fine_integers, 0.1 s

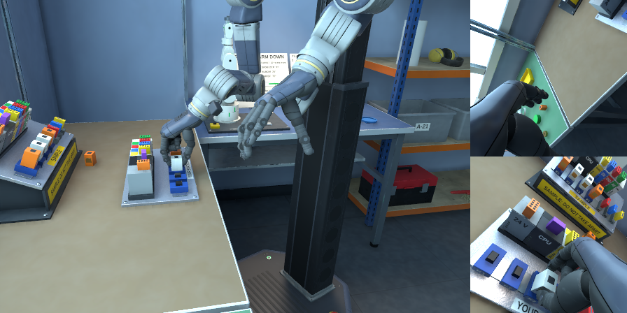R 377 -71 853, 3 -2 -100, 92 -39 4, 11, tips 14 28 123, 16 64 125, 6 45 63, -10 43 56, -22 41 51. L 339 280 1004, 15 36 -92, -92 38 0, 96, tips 15 12 123, 21 -106 124, 4 -106 125, -13 -107 122, -28 -104 102. Base. Camera 727 716 1244, -52 -75 -40, -83 56 3
37673,-7087,85297,25956,17134,312,1111,1402,2837,12321,1597,6420,12486,629,4476,6307,-973,4330,5560,-2182,4149,5124,33868,28033,100367,-15480,23195,3108,9600,1504,1199,12308,2110,-10567,12423,401,-10620,12530,-1255,-10690,12154,-2815,-10437,10222,0,0,0

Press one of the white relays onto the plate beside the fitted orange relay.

37600,-7032,84973,25999,17190,58,0,1802,5437,11421,1997,3820,11486,629,4479,6301,-983,4355,5537,-2117,4063,5149,34052,28012,100348,-15486,23209,3137,9600,1504,1199,12309,2110,-10567,12423,401,-10620,12530,-1255,-10690,12154,-2815,-10437,10222,10,5,3
